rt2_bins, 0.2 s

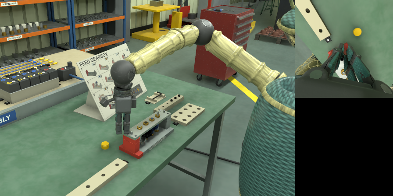R 586 298 931, 0 0 -100, 73 -69 0, 12. Base. Camera -40 1022 1527, 52 -73 -44, -80 -60 4

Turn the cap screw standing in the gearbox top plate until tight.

0 131 122 128 128 128 45 255 128 128 128
